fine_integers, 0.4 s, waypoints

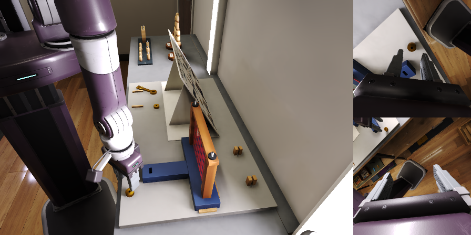R 320 -146 319, 16 41 -90, 67 -72 -21, 94. L 380 208 82, -1 0 -100, -93 -37 1, 41. Base. Camera 749 143 602, -66 39 -64, 51 86 1
31965,-14575,31922,-26017,-9622,-4191,9400,38041,20821,8168,25950,-17662,-106,4125,0,0,0

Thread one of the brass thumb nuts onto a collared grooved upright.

31972,-14575,31921,-26018,-9624,-4205,9400,38294,20566,2891,25954,-17661,-121,4125,-2,1,0
